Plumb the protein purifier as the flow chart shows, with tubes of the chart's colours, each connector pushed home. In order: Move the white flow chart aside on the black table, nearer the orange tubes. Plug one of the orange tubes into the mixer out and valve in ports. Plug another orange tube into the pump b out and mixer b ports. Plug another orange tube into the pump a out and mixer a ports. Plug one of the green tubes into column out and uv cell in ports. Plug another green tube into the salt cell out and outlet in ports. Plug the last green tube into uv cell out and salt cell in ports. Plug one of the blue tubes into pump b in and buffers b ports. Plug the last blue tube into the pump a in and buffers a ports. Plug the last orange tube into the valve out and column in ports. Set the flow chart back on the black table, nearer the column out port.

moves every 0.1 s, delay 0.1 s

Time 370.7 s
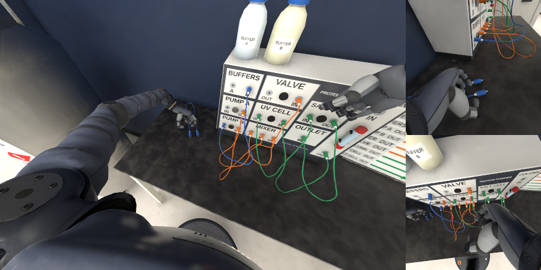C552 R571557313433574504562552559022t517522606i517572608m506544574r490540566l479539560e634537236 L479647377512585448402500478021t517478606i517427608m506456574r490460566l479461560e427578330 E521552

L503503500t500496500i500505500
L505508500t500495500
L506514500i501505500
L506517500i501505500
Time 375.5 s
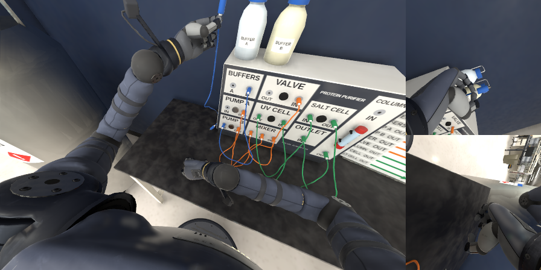C552 R492635316499564577404522481022t517521606i517572608m506544574r490540566l479539560e590610264 L514519353594465495490486401000t518464606i519449608m507455563r490457556l478459551e417594318 E521552

L502480458493520504500i502508495
L497484458496519506500
L490487461498517507500
L476490471499510505500
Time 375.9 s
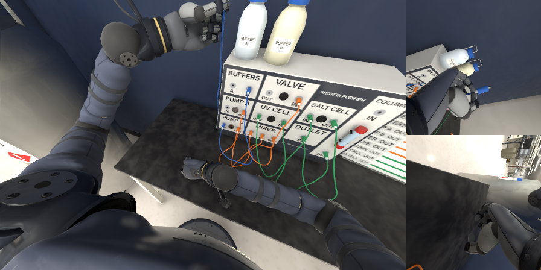C552 R492635316500565576404520483022t517521606i517572608m506544574r490540566l479539560e589611263 L513512334592471473466476409000t518464606i519449608m507455563r490457556l478459551e409582320 E521552

L464493483500504502500
L460497500
L462498513
L468499521
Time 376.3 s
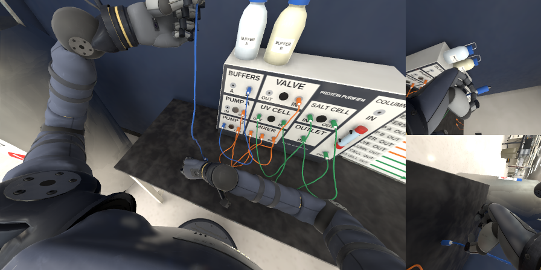C552 R493635316500565576404521483022t517521606i517572608m506544574r490540566l479539560e590611264 L498510332591473470463475410000t518464606i519449608m507455563r490457556l478459551e396580310 E521552

L475500521
L482501517t500493496i501507496
R500500500 L486500512t500495498i501505498
L490500508t500496498i501504498m500500501
